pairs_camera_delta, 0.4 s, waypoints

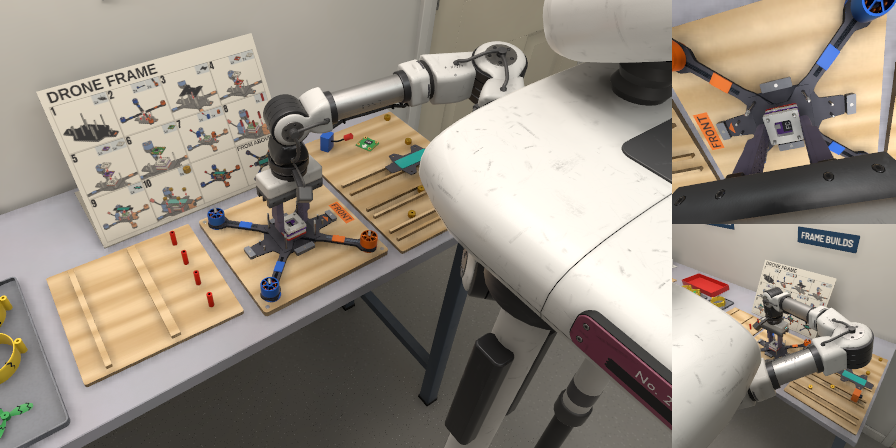R -84 -9 1071, -2 71 70, -82 38 -42, 40. Base. Camera 800, 2 -71 -70

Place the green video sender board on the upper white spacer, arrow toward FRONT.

position x=+0 y=-1 z=-1 rotation rx=-0.1 ry=+0.0 rz=+0.0 grip=+15
